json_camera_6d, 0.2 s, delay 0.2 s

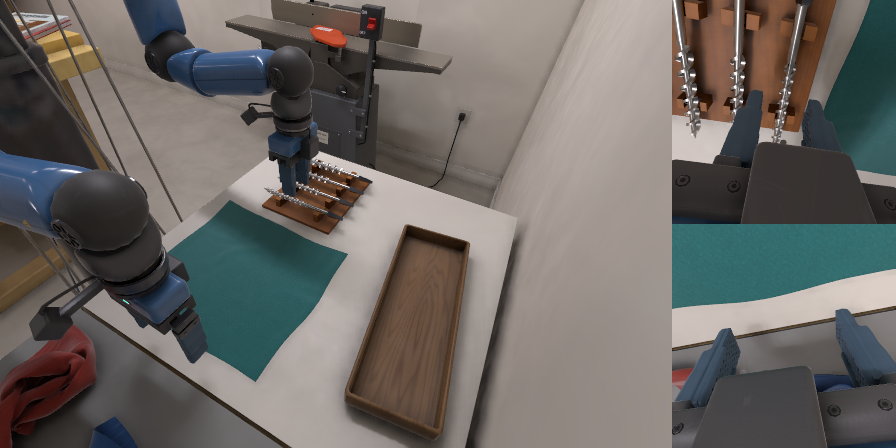R -228 149 474, -5 73 69, 86 37 -34, 88. L -83 -84 709, -4 72 69, -49 59 -65, 38. Base. Camera 1323, 4 -73 -69
{"right": {"position": [-0.228, 0.149, 0.474], "rotation": [0.503, -0.577, 0.644, 0.863, 0.374, -0.339], "gripper": 0.088}, "left": {"position": [-0.083, -0.084, 0.709], "rotation": [0.870, 0.366, -0.330, -0.491, 0.586, -0.645], "gripper": 0.038}, "base": [0.000, 0.000, 0.000]}

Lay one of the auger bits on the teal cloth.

{"right": {"position": [-0.228, 0.149, 0.475], "rotation": [0.505, -0.576, 0.643, 0.862, 0.375, -0.341], "gripper": 0.088}, "left": {"position": [-0.084, -0.074, 0.716], "rotation": [0.870, 0.366, -0.330, -0.491, 0.582, -0.649], "gripper": 0.038}, "base": [0.000, 0.000, 0.000]}
